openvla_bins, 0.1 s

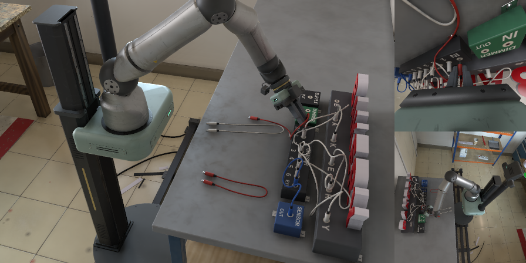R 344 -38 1362, 54 84 6, 69 -49 53, 11. Base. Camera 1764, -4 -76 -65

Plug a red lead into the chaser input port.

128 130 130 127 128 128 1 128 128 128
